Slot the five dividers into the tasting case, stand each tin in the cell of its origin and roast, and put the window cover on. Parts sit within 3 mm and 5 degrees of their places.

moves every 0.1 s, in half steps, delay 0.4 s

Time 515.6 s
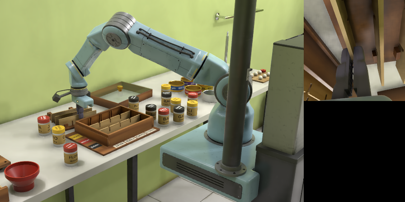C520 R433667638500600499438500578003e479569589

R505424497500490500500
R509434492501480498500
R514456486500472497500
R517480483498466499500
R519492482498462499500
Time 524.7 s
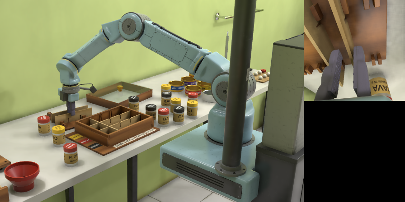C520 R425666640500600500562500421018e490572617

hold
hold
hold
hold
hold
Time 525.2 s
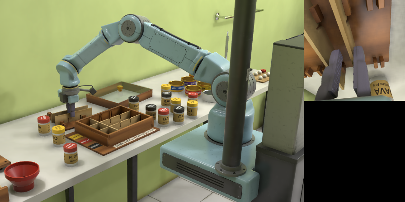C520 R424667641500600500562500421015e490573617

R500490500
R500470500
R503444500500502500500
R507422498500504500500
R514422496500512500500
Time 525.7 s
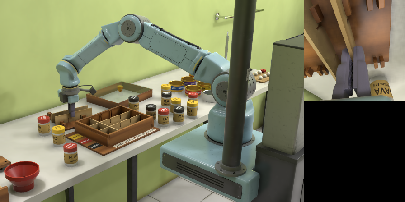C520 R424667641500600500562500421003e490573617

R523438490498522499500
R531462487497530497500
R537482486500536497500
R540496486500538497500
R539500483500536497500
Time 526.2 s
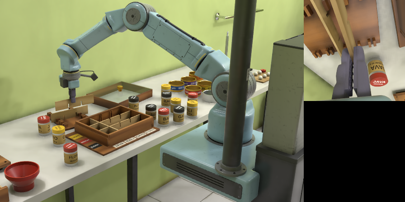C520 R427650640500600500556500417003e494562615

R541500484498538499500
R539500483498538499500
R540500486500538497500
R539500483500536497500
R540500486500536497500
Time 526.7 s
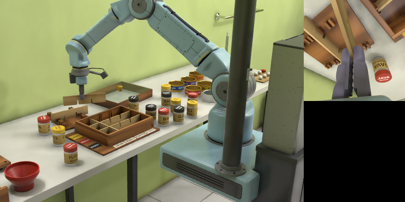C520 R437647636501600499525498403003e499551611

R540500486500538497500
R539500483500538497500
R539498483500536497500
R540500486500536497500
R538500484500536497500
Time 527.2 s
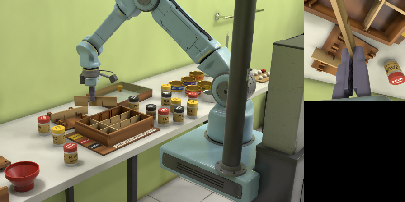C520 R448647632503600498489498401003e503543607

R539500483500538497500
R539500483501538496500
R535506485501532496500
R528516491500526497500
R518526494500518500500
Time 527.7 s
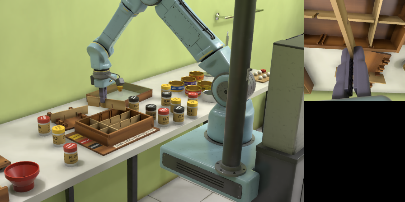C520 R459647627504600496455498411003e507537602

R510534498500508500500
R504528498
hold
hold
hold
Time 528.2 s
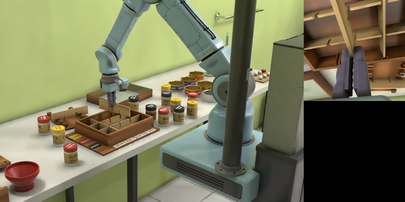C520 R467651624505600496434500425003e507535600

hold
R500510500
R500518500
R497518500
R496514502
R499516502503500503500
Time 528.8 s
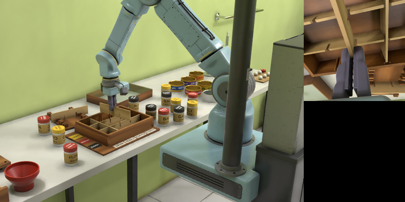C520 R467653624505600495434500425003e506537600

R500518500506500505500
R501526498505500507500
R501534498505500507500
R501534498
R501526498
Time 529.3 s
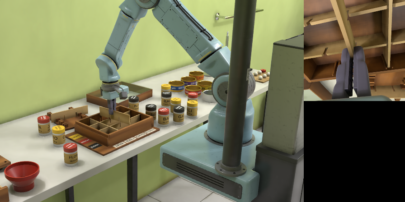C520 R467658625504600496434500425003e504539602

R500520500
R500512500
hold
R500502500
hold
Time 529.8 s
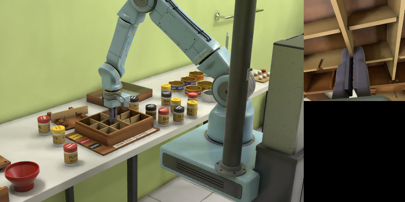C520 R467666624500600500433500425003e501543603

hold
R500502500500500500512
hold
hold
hold
R498488499
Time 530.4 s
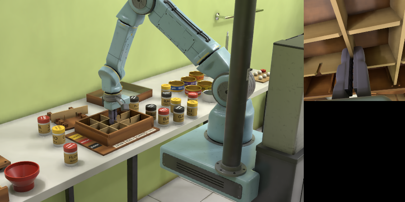C520 R467667624500600500433500425003e500544603

R495472496
R490462500500494500500
R484460507500486500500
R473470517500478500500
R463486524500470500500
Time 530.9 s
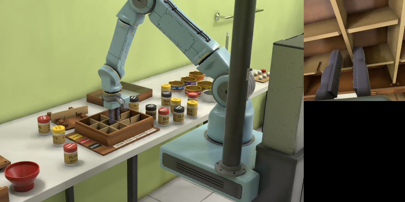C520 R467666624500600500433500425018e500544603

R456496526500464500500
R456498526500464500500
R456498529500462500500
R456500529500462500500
R455498528500464500500
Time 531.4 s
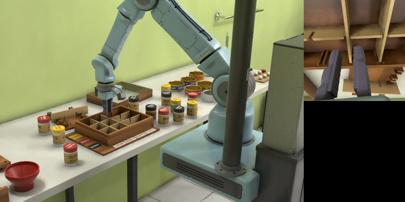C520 R460658628500600500449500414018e503541603

R455498528500464500500
R456498526499462502500
R456498529500462503500
R457498527502464501500
R456498526500464500500
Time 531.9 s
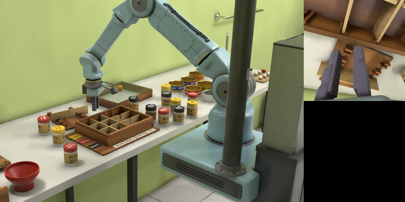C520 R447658635501600500483500402018e500549609

R455498528500464500500
R456498529500462500500
R456498526500462500500
R455498528500464500500
R457498527500464500500
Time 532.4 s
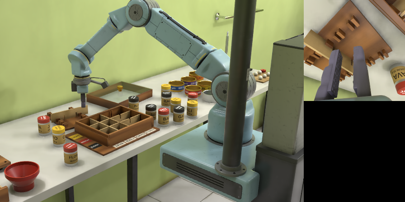C520 R435657643500600500518500402018e497558615

R459500526500466500500
R465500521500472503500
R476500514500480503500
R488498508500490500500
R495500503500496500500
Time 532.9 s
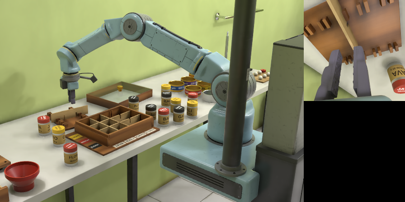C520 R423656651501600500552499414018e492572619

hold
hold
hold
R501500486
R504502473
